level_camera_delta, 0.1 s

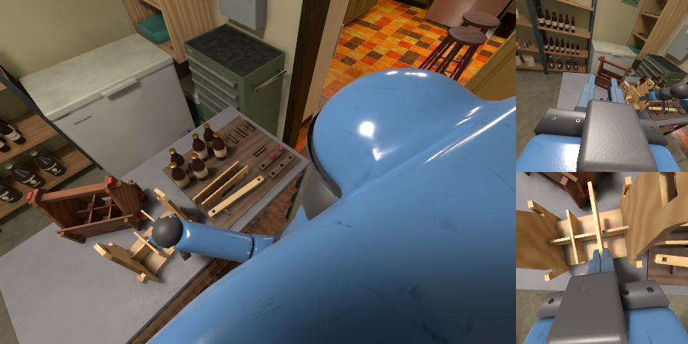R -315 721 223, -41 87 29, 57 0 82, 5. L -452 433 -193, -53 13 84, 84 -5 54, 26. Base. Camera 878, 0 84 54, 100 0 0

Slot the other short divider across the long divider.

R500511500500500500495 L500500500 B500500500
